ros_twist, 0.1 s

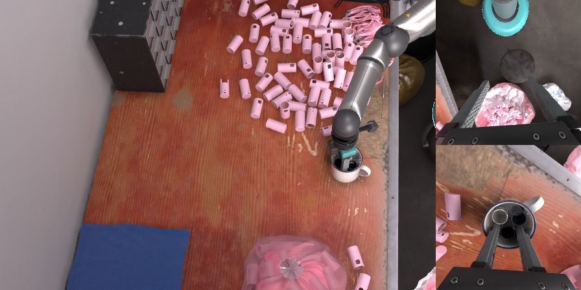R 441 -513 58, 0 -1 -100, 91 41 0, 33. L 339 -8 231, 0 0 -100, 0 100 0, 80. Camera 1262 -553 1720, -45 -17 -88, -13 98 -12

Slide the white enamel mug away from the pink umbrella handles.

right_twist: {linear: {x: -0.001, y: 0.001, z: 0.059}, angular: {x: 0.00, y: 0.00, z: 0.00}}
right_gripper: {position: 0.044}
left_twist: {linear: {x: 0.000, y: 0.000, z: 0.000}, angular: {x: 0.00, y: 0.00, z: 0.00}}
left_gripper: {position: 0.080}
